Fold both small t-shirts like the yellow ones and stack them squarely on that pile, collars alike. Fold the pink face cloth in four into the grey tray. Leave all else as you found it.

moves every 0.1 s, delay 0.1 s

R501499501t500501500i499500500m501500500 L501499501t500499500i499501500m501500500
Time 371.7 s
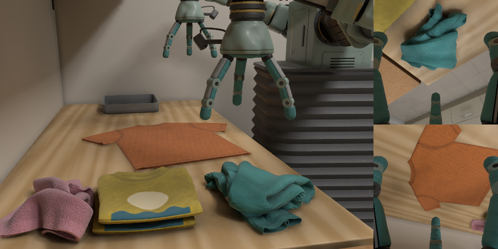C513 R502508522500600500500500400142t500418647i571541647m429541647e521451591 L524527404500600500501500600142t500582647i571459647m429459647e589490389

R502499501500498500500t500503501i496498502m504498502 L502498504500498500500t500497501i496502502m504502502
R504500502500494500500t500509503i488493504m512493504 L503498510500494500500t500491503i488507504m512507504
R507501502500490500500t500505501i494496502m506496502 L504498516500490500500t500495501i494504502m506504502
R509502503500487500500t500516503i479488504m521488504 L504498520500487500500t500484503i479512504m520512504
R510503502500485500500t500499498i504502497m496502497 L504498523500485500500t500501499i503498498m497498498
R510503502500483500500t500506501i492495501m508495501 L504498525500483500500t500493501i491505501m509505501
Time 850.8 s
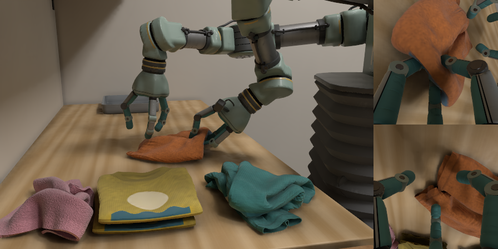C513 R472555471483599504595517475069t500457646i537522647m463521646e541499507 L506560461425564514437423511006t500515646i509496644m494494644e530465418

R501506500
R501506500500500500500
R501506500
R501506499
R502506499
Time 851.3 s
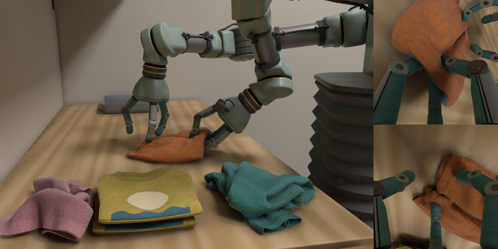C513 R472558472483598504595517476069t500457646i537522647m463521646e542501507 L506560461425564514437423511006t500515646i509496644m494494644e530465418

R502506499
R502505500
R501505500
R501505500
R501506500
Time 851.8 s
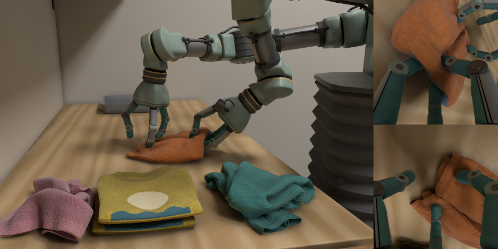C513 R472561471483598504596517476069t500457646i537522647m463521646e542503507 L506560461425564514437423511006t500515646i509496644m494494644e530465418

R501506500
R502506500
R502505499
hold
hold
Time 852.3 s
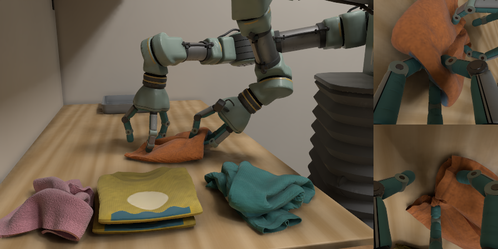C513 R472564472483598504595517476069t500457646i537521647m463521646e542504507 L506560461425564514437423511006t500515646i509496644m494494644e530465418

Ri501500500
hold
Rm499500501
Rt500498500i503502500m497502501
R501500499
R500500499t500497500i504503500m496503500
Rt500497500i506504501m495503500
R500500499t500497500m495503500
Rt500496500i508505501m494504500
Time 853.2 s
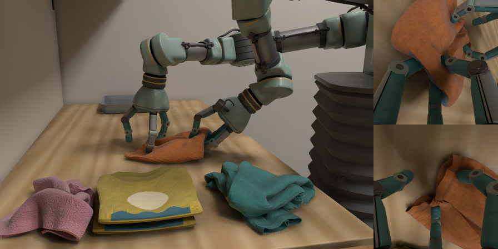C513 R472564471483599504596517476075t500454646i539522646m460523647e542504506 L506560461425564514437423511006t500515646i509496644m494494644e530465418

R500500499i508505500m495503499
R500500499t500496500i510506500m494503499
R500500498t500496500i509506500m498501500
Rt500496500i509506500
R501500499t500496500i509506500m499500500
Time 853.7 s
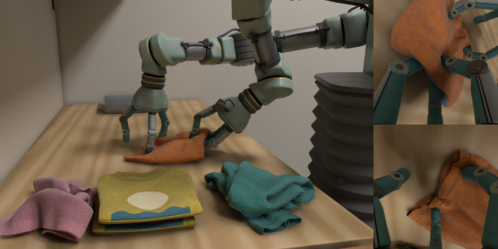C513 R471564471483599504596517476089t500449646i546526646m453527646e542504505 L506560461425564514437423511006t500515646i509496644m494494644e530465418

R501500499t500496500i508506500m498501500
Rt500496500i507505500
R500500499t500497500i506505500m497502500
Rt500496500i505504499m497502500
R500500499i505504499m496502500
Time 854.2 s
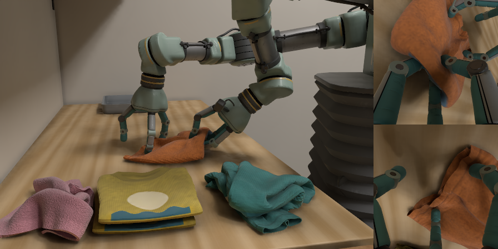C513 R471563470483599505596517476101t500443647i554531646m451528646e541504504 L506560461425564514437423511006t500515646i509496644m494494644e530465418

Rt500496500m496502500
R500500499t500497500i504503500
Rt500497500m497502500
R500500498t500497500i504503501m497502500
Rt500497500i502502501m497502500
